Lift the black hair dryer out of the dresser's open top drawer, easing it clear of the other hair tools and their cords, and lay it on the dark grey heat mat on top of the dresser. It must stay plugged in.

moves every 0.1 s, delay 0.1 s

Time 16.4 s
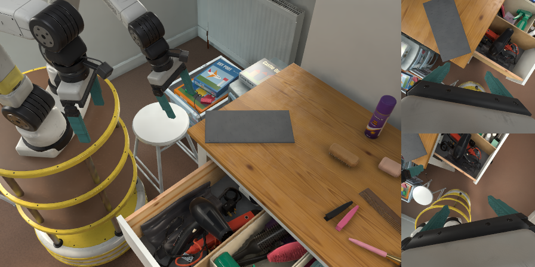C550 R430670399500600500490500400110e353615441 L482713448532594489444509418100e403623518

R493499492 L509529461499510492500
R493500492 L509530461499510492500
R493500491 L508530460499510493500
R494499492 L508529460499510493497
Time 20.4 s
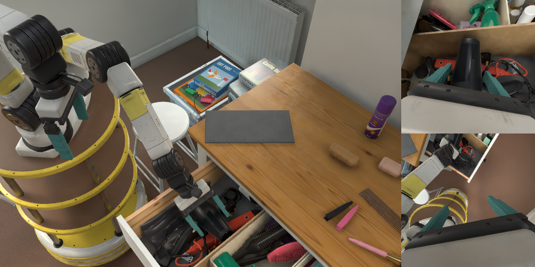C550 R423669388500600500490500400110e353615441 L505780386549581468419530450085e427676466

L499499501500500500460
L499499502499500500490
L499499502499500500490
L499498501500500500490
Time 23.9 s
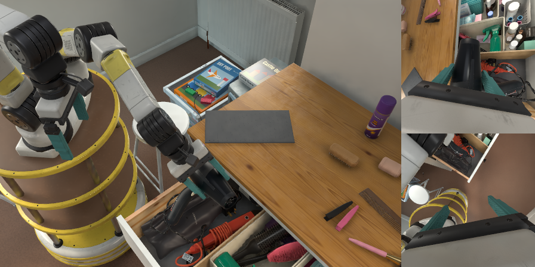C550 R423669388500600500490500400110e353615441 L506729392553584489422543456075e422659473

L516491535
L519490540500500502500
L520490542500501503500
L520489543e515491531
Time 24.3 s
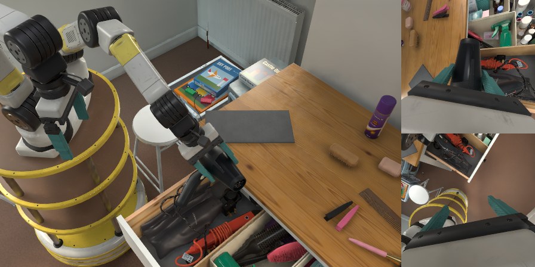C550 R423669388500600500490500400110e353615441 L515726407551585489420542457075e426652484

L520488543500501503500
L519486542500502504500
L519483541499502504500
L518483540498502505500
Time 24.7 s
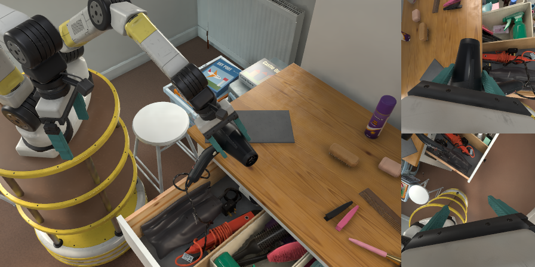C550 R423669388500600500490500400110e353615441 L524721425547587487417538459075e432649498

L518485540497502507500
L517495538495502511500
L515507535493502514500
L513516532492502515500
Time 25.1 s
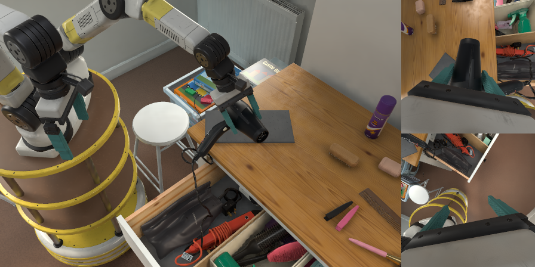C550 R423669388500600500490500400110e353615441 L533718441534592480412524459075e441654510

L512519531492502515500
L512518533494502513500
L512515533496502510500
L509510526498501506500
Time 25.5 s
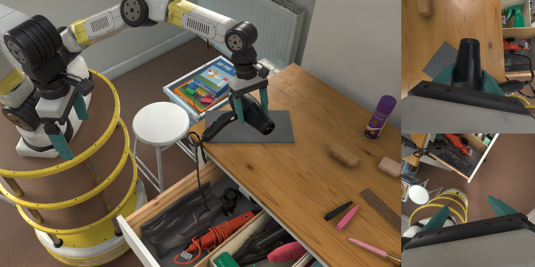C550 R423669388500600500490500400110e353615441 L539725453516594471408503460075e450665515

L506507518500501502500
L502502509
hold
hold
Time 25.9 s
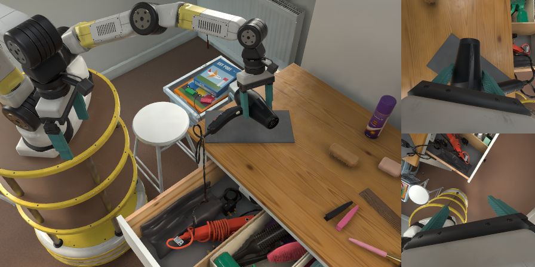C550 R423669388500600500490500400110e353615441 L543729461512594469408498461075e454673516

hold
L497498502
L496502502501501501500
L496508502502501501500
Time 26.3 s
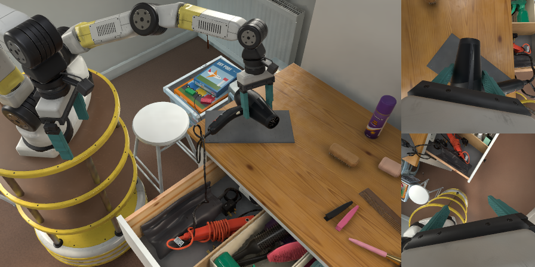C550 R423669388500600500490500400110e353615441 L543730461511595470408498461075e454673516

L496512502502502501500
L497512503502502501500
L497510503502501501500
L497508502
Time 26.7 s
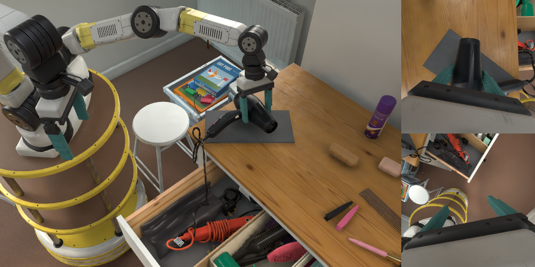C550 R423669388500600500490500400110e353615441 L542736461509596472408498462075e455675515

L498504502
L498500502
hold
hold
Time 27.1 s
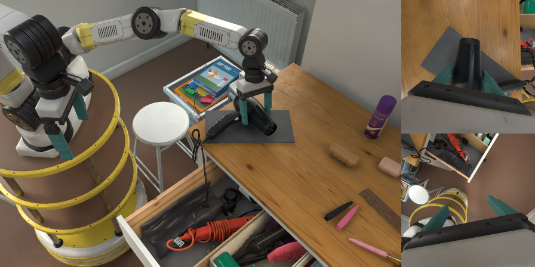C550 R423669388500600500490500400110e353615441 L542737461509596473408498462075e455676515

hold
L498500502500501499521
hold
hold
hold
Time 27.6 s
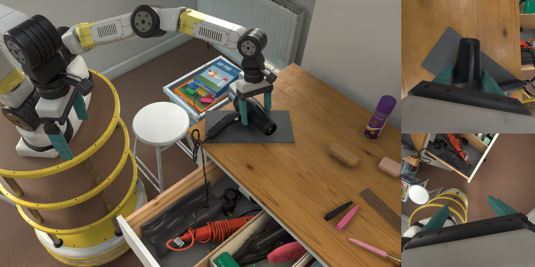C550 R423669388500600500490500400110e353615441 L542737461510596473407499462075e454675516

L498500501500500500500
hold
L497495503
L496488506
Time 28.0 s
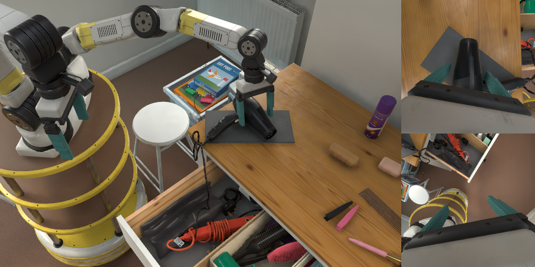C550 R423669388500600500490500400110e353615441 L542738461510596473407499462096e454674516

L495479510
L493470514
L487466516
L481465516
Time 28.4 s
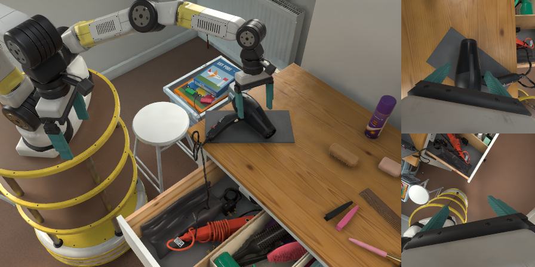C550 R423669388500600500490500400110e353615441 L540727466510596473407499462096e451666520

L475467515
L471470514
R499500501 L473476512
L480483508
